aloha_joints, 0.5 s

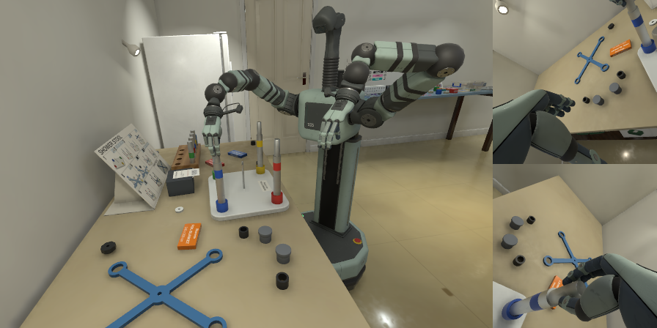R joints 123 7 49 51 35 -38 -59, 672 -60 251, 1 1 -100, 79 62 2, 13, tips 11 26 104, 21 50 106, 6 53 106, -9 36 47. L joints 154 47 57 115 71 -11 -25, 473 236 294, 0 0 -100, -100 0 0, 81, tips 13 10 103, 18 -89 104, 3 -89 105, -11 -90 102. Torso joints 593. Base. Camera 1112 551 521, -63 -67 -40, -71 70 -5
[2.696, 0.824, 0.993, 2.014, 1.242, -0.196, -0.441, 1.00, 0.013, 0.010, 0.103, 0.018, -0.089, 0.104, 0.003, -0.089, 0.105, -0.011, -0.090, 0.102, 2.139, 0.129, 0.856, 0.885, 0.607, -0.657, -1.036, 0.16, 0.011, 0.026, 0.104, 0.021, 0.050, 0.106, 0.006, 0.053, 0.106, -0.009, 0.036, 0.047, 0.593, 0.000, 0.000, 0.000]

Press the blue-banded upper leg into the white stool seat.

[2.695, 0.824, 0.992, 2.015, 1.241, -0.195, -0.441, 1.00, 0.013, 0.010, 0.103, 0.018, -0.089, 0.104, 0.003, -0.089, 0.105, -0.011, -0.090, 0.102, 2.141, 0.130, 0.856, 0.885, 0.607, -0.659, -1.036, 0.34, 0.012, 0.018, 0.104, 0.021, 0.061, 0.105, 0.006, 0.061, 0.105, -0.009, 0.035, 0.049, 0.593, 0.000, 0.000, 0.000]
